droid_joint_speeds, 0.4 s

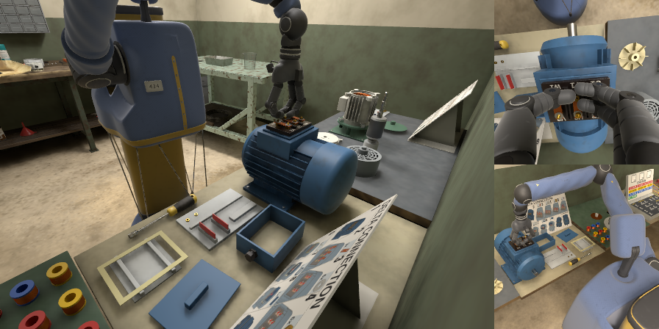R joints 124 4 -103 99 -75 32 97, 647 177 265, 0 0 -100, 4 100 0, 0, tips 0 -13 159, 15 6 158, -15 12 161. Torso joints 506. Camera 1155 -418 534, -65 57 -51, 65 76 2

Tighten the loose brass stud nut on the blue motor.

[-0.04, -0.01, 0.04, -0.03, -0.05, -0.03, 1.57, 1.00, 0.000, 0.000, 0.000, 0.000, 0.000, 0.000, 0.000, 0.000, 0.000, -0.001]
